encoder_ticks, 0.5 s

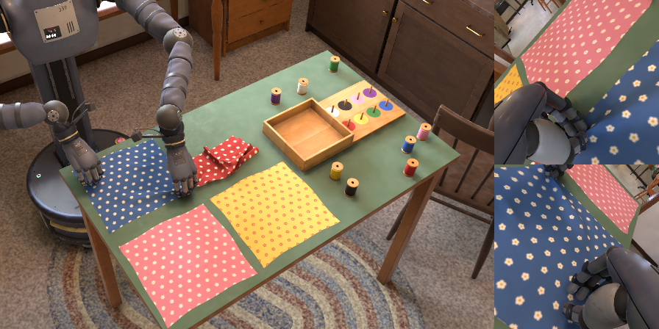R joints 71 42 -84 108 44 -68 61, 548 -120 15, 0 0 -100, 98 20 0, 11, tips 15 35 125, 21 61 126, 4 60 126, -13 60 122, -28 62 110. L joints 77 14 -83 53 59 -53 32, 727 69 13, 0 0 -100, -97 23 0, 0, tips 16 -42 122, 21 -56 124, 4 -59 124, -13 -56 121, -28 -58 109. Torso joints 640. Base. Camera 1659 -393 1310, -52 40 -75, 57 82 4
2856,2524,1095,3278,2543,1276,2738,11,15,35,125,21,61,126,4,60,126,-13,60,122,-28,62,110,2921,2205,1109,2647,2718,1442,2411,0,16,-42,122,21,-56,124,4,-59,124,-13,-56,121,-28,-58,109,640,0,0,2048

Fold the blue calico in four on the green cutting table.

2843,2567,1096,3331,2533,1272,2750,13,14,33,125,21,60,125,4,60,126,-13,61,122,-28,63,110,2915,2212,1102,2692,2693,1427,2454,5,15,-38,123,21,-57,124,4,-59,125,-13,-56,121,-28,-57,109,639,0,0,2048
